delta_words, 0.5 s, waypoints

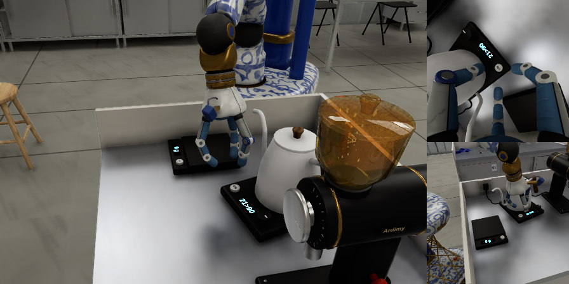R 46 437 640, 15 95 -28, -66 31 69, 51, tips 0 -34 147, 29 18 147, -29 17 147. Camera 546, 1 53 85, 100 -3 0

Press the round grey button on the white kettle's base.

R left 23 up 45 away 7 tipnear 1 cw 1 tipleft 3 open 1t500500500i501500500m499499500
